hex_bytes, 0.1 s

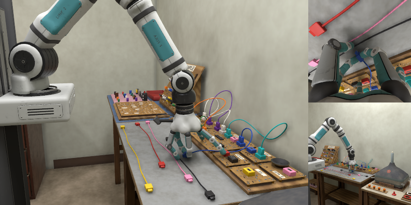R 114 355 787, 9 100 3, 95 -10 31, 158, tips 0 -36 147, 11 0 141, 69 95 129, -69 95 129, -10 0 140. Base. Camera 373, 0 22 98, 100 0 0

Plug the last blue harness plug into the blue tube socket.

8008008008008008000008008008008E77DE8828008008008008008007217EA882800800800
